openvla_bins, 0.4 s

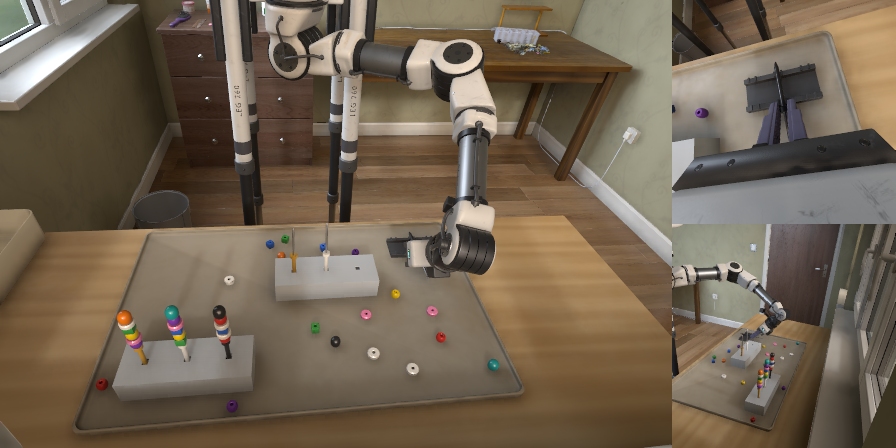R 174 63 822, -12 10 99, 99 -4 12, 11. Base. Camera 1366, 5 -77 -63

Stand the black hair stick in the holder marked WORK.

127 111 112 117 132 131 1 128 128 128
